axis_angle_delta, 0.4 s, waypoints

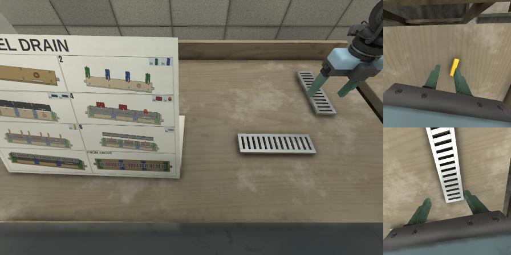R 566 -390 63, -1 1 -100, 0 -100 -1, 80. L 590 590 63, -1 1 -100, 97 -26 -1, 34. Base. Head 0 56. Camera 208 -1 415, 56 0 -83, 0 -100 0

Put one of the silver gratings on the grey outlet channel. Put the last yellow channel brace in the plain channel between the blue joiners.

right position: -0.2 0.1 0.2; rotation: -0.36 -0.93 0.02 0.2
left position: -0.2 0.1 0.1; rotation: -0.37 -0.92 0.11 0.2
base: 2.3 -0.8 0.0
head: -0.2 -0.1
